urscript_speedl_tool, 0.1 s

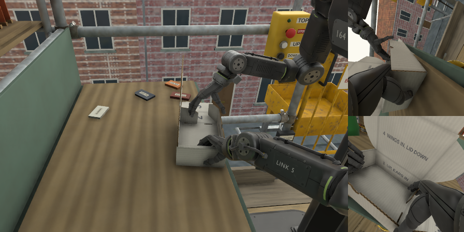R 128 484 741, 9 96 -25, -100 8 -4, 81, tips 12 -18 99, 17 96 100, 5 98 100, -12 97 98, -24 94 81. L 102 515 538, -57 82 5, 0 7 -100, 6, tips 13 -31 103, 17 -48 104, 3 -50 104, -11 -51 102, -23 -52 92. Base. Camera 559, 1 56 83, 100 -1 0

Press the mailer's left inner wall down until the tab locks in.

speedl(in_tool([0.000, 0.000, 0.000, 0.00, 0.00, 0.00]), a=5) # right
rq_move(0) # right
set_thumb([0.000, 0.000, 0.000]) # right
set_index([0.000, 0.000, 0.000]) # right
set_middle([0.000, 0.000, 0.000]) # right
set_ring([0.000, 0.000, 0.000]) # right
set_little([0.000, 0.000, 0.000]) # right
speedl(in_tool([0.019, 0.007, 0.022, 0.00, 0.00, 0.00]), a=5) # left
rq_move(255) # left
set_thumb([0.005, 0.010, 0.006]) # left
set_index([0.000, 0.000, 0.000]) # left
set_middle([0.000, 0.000, 0.000]) # left
set_ring([0.000, 0.000, 0.000]) # left
set_little([0.000, 0.000, 0.000]) # left
set_base([0.000, 0.000, 0.00])
